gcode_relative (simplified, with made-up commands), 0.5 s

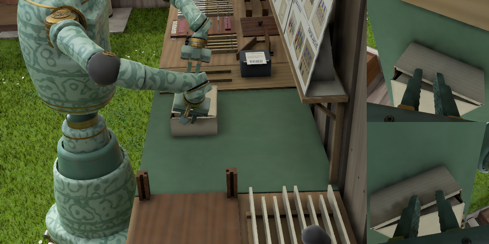R 441 -286 885, -21 50 -84, -97 0 24, 24. L 446 3 887, -20 -49 -85, 97 0 -22, 18. Base. Camera 556 -1766 1759, -8 86 -51, 100 5 -7

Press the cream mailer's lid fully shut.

T1 G91 G1 X-35.9 Y0.6 Z-40.5 A0.0 B-11.9 C-0.5 S0.0
T2 G91 G1 X-32.9 Y-1.6 Z-42.8 A0.3 B-12.0 C-0.8 S0.1
